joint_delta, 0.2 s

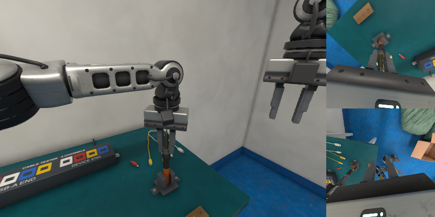R joints 146 46 -123 89 -54 102 -110, 417 -275 267, 0 0 -100, -57 -82 0, 30. L joints 113 8 -98 75 -67 91 51, 463 -9 145, 0 0 -100, 24 97 0, 20. Torso joints 232. Base. Camera 133 0 386, 94 0 -34, 0 -100 0

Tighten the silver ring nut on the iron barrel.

L480503528501474517248480
